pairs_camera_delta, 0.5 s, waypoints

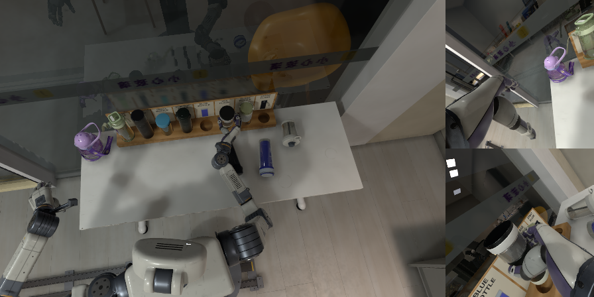R 20 -152 1395, -32 -85 41, 94 -35 1, 59, tips 15 10 124, 21 84 125, 3 85 125, -13 84 121, -28 79 109. L -653 190 1135, -17 21 96, 55 83 -8, 96, tips 15 12 123, 21 -106 124, 4 -106 125, -13 -107 122, -28 -104 102. Base. Camera 2177, 0 -36 -93

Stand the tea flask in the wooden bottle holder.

R: position x=+1 y=-9 z=+16 rotation rx=+0.8 ry=-2.4 rz=+10.4 grip=-15 thumb thumb_x=+3 thumb_y=+37 thumb_z=-8 index index_x=-1 index_y=-20 index_z=-3 middle middle_x=+1 middle_y=-12 middle_z=-2 ring ring_x=+1 ring_y=-5 ring_z=+0 little little_x=+0 little_y=+0 little_z=+0 | L: position x=+0 y=+0 z=+0 rotation rx=+0.0 ry=+0.0 rz=+0.0
